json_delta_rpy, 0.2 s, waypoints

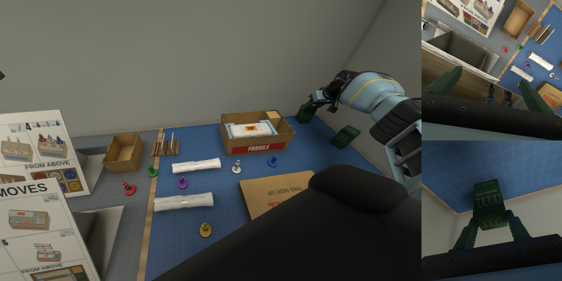R 531 -790 92, 44 -18 -88, 38 92 0, 54. L 518 223 427, 0 0 -100, 0 -100 0, 110. Base. Head -26 46. Camera 181 -35 504, 63 -30 -72, -44 -90 0

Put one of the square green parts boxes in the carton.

{"right": {"position": {"x": -0.1, "y": -0.1, "z": -0.1}, "rotation": {"roll": 0.0, "pitch": 0.1, "yaw": 0.0}, "grip": 0.43}, "left": {"position": {"x": -0.1, "y": -0.1, "z": 0.0}}, "base": {"forward": -0.2, "left": 0.0, "turn_left": 0.0}}
